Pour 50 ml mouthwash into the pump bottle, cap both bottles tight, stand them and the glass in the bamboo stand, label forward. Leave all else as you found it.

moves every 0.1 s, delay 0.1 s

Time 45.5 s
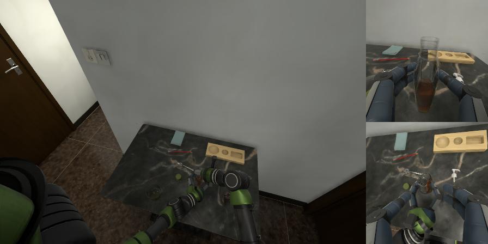C547 R522691345494588548598514486064t500459645i512540647m488540646e552660229 L521721354528523593596501472036t500527644i512473647m488473647e442660252

R431518536482517502500
R434526534482519501500
R440538530481521501500
R448548526481521501500
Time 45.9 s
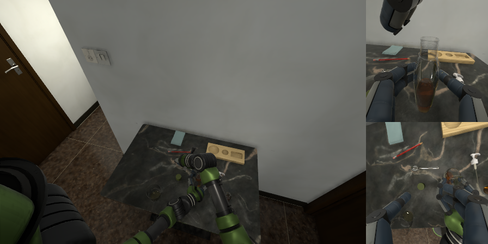C547 R502697356500595531593511466064t500459645i512540647m488540646e544656251 L521721354528523593596501472036t500527644i512473647m488473647e442660252

R464560516482521502500
R481565507483519503500
R497557499487515504500
R505542496492510504500
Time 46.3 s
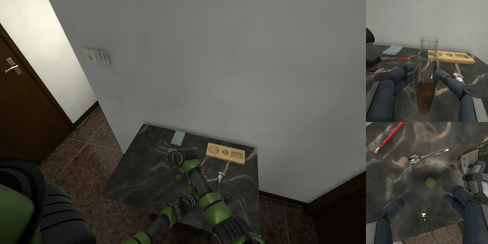C547 R488719362502600505580501440064t500459645i512540647m488540646e534648269 L521721354528523593596501472036t500527644i512473647m488473647e442660252

R507524496496505502500
hold
hold
hold
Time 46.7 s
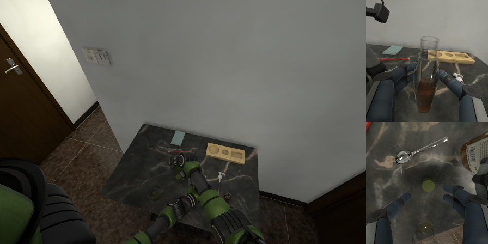C547 R489727362500600500576500435064t500459645i512540647m488540646e533645274 L521721354528523593596501471036t500527644i512473647m488473647e442660252

R500500499
R500501499t500504500i500496500m500496500
R501508499t500505500i500495500m500495500
R501516499t500505500i500495500m500495500
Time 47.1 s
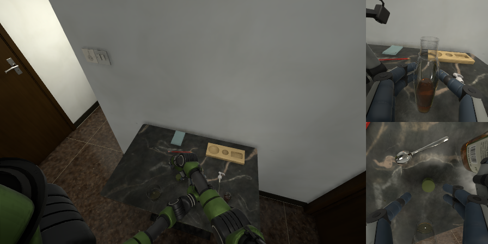C547 R489727362500600500576500435061t500461645i512538647m488539647e533645274 L521721354528523593596501471036t500527644i512473647m488473647e442660252

R502525499t500505500i500495500m500495500
R502530499t500505500i500495500m500495500
R502526498t500505500i500495500m500495500
R502517499t500505500i500494500m500495500
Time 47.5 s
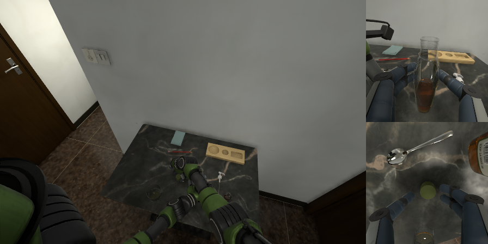C547 R490735361500600499576499435051t500466646i512533647m488534647e532642278 L521721354528523593596501471036t500527644i512473647m488473647e442660252

Rt500505500i500494500m500495500
Rt500505500i500494500m500495500
Rt500505500i500494500m500495500
Rt500505500i500494500m500495500
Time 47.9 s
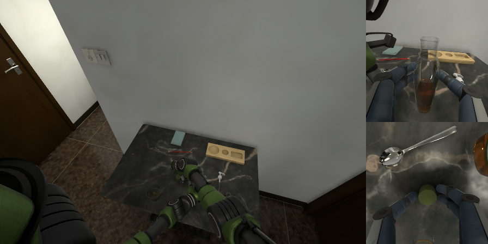C547 R490740361500600500576500435039t500472646i512527647m488528647e531639281 L521721354528523593596501471036t500527644i512473647m488473647e442660252

Rt500505500i500494500m500495500
Rt500505500i500494500m500495500
Rt500501500i500499500m500495500
Rt500507498i500494498m500495499
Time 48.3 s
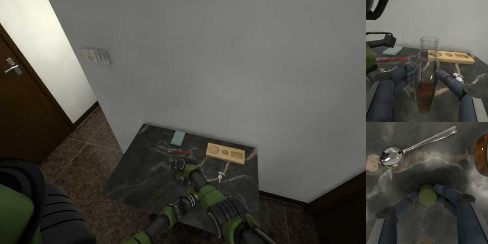C547 R490739361500600500576500435029t500477646i512521647m488523647e531639281 L521721354528523593596501471036t500527644i512473647m488473647e442660252

Rt500520492i500484494m500486495
Rt500532484i500475489m500477490
Rt500533482i500473488m500474488
Rt500532483i500473488m500473488
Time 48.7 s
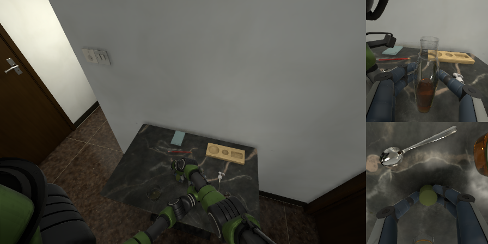C547 R490740361500600500576500435025t500479645i512520647m488522647e531639281 L521721354528523593596501471036t500527644i512473647m488473647e442660252

R500497499t500530484e500498500
R500493499t500530485e500494500 L500502499e504494504
R501488498e500489500 Le506489507
R501484499e500483501 Le508484510
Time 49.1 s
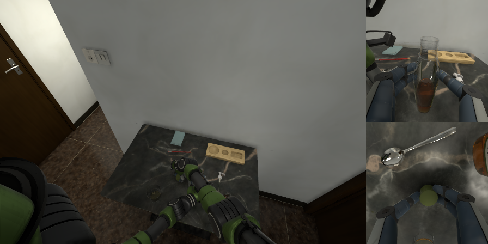C547 R490739361500600500576500435024t500480644i512520647m488522646e531640281 L521722354528523593596501471036t500527644i512473647m488473647e442660252

R501480499t500525488i500476490m500476490e500479501 L499502498e510481512
R500478499t500521491i500480492m500480492e500477501 Le512478515
R500476499e500475501 Le514476517
R500476498e500475501 Le515475518
